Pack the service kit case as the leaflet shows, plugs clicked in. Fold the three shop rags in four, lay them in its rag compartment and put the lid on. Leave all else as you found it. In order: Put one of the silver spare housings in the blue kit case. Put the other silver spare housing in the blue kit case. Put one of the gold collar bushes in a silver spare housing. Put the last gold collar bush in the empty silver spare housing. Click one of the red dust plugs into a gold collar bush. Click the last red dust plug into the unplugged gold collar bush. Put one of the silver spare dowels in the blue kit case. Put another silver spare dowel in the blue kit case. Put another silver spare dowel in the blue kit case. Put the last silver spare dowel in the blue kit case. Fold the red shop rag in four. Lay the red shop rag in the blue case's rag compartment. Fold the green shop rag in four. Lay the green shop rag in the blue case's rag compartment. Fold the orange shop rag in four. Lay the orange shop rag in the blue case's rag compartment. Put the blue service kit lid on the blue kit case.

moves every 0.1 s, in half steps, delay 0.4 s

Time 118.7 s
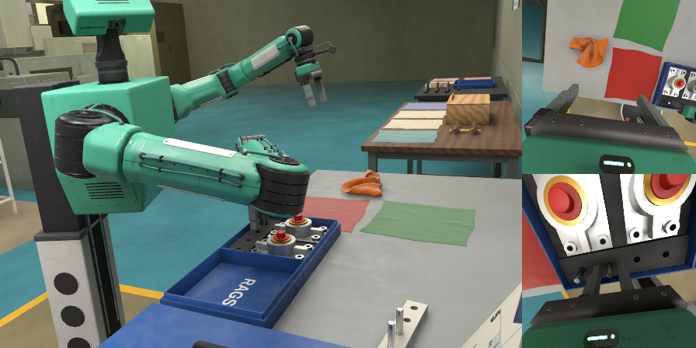C516 R490618548500600500455499411030e505562457 L546549631524597489459500409110e466531691

R498492498
R498470498
R498446498
R498434498
R500438492
R511454472
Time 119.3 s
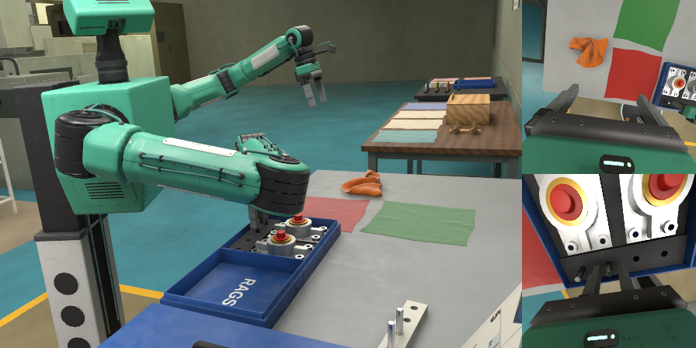C516 R490617548500600500455499411030e505561457 L546549631524597489459500409110e466531691

R526472447502500500500
R535488425e477484421
R541498415
R543500412
R543500412
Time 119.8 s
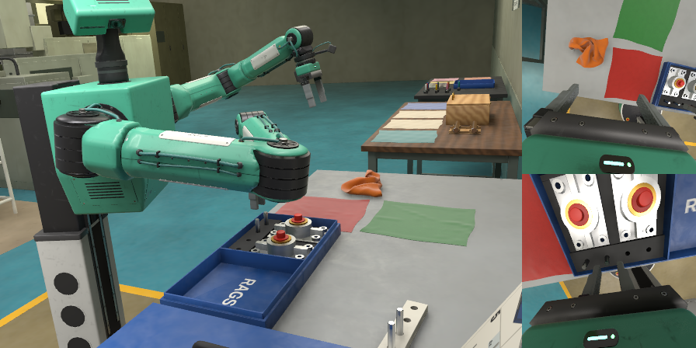C516 R492602544500600500455500411030e505553454 L546549631524596489459500409110e466531691

R545500412
R545502410
R543502410
R543500410e456486440
R543500412
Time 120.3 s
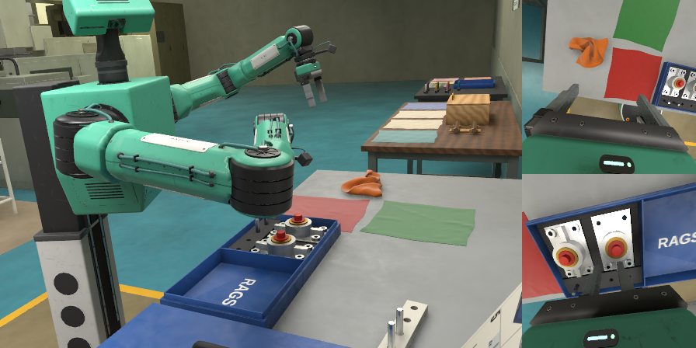C516 R505602522500600500455500410030e497551431 L546549631524596489459500409110e466531691

R543500412
R543502412
R543500412
R543500412
R545500412
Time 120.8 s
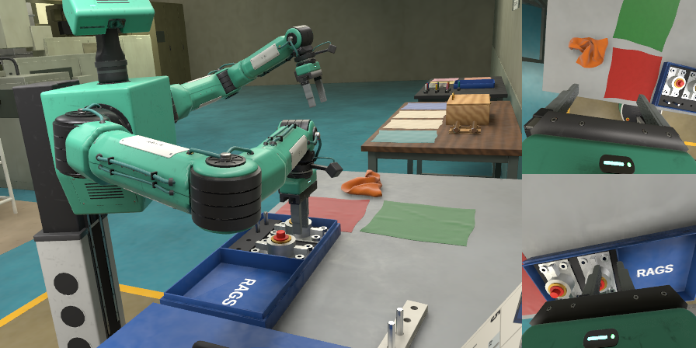C516 R518602497500600500455500410030e484549412 L546549631524596489459500409110e466531691

R545500412e471492475
R543500414e475488479
R543500412
R543500414
R543500412
